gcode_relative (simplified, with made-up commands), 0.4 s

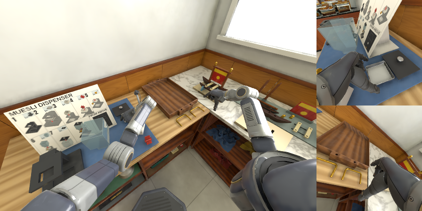R 562 -461 150, 17 3 -99, 97 17 17, 72, tips 15 -12 123, 15 106 124, 6 44 75, -10 40 66, -21 39 60. L 616 103 61, 47 18 -87, 37 -93 0, 66, tips 15 8 124, 15 -102 125, 6 -44 74, -10 -40 66, -21 -39 60. Base. Camera 114 -17 654, 69 -13 -71, -19 -98 0

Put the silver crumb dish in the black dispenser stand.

T1 G91 G1 X0.0 Y0.0 Z0.0 A0.0 B0.0 C0.0 S71.7
T2 G91 G1 X-0.5 Y-0.4 Z-27.1 A0.0 B0.0 C0.0 S63.7
T2 M100 (index) 0.0 1.4 0.5
